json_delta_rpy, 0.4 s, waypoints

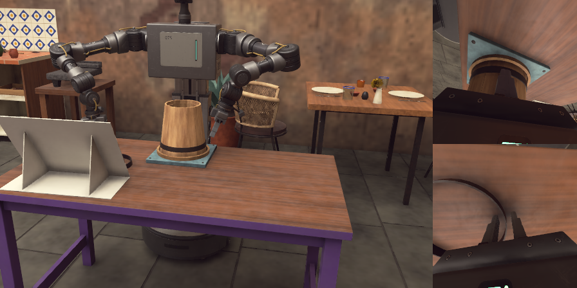R 428 -333 760, -3 12 -99, -21 97 12, 26. L 456 222 842, 6 -37 -93, 99 17 -1, 0. Base. Camera 2126 506 1380, -93 -15 -33, -16 99 2

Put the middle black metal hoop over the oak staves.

{"right": {"position": {"x": 0.2, "y": 0.2, "z": 0.3}, "grip": 0.00}, "left": {"position": {"x": 0.1, "y": -0.3, "z": -0.1}}, "base": {"forward": 0.1, "left": 0.0, "turn_left": 0.0}}
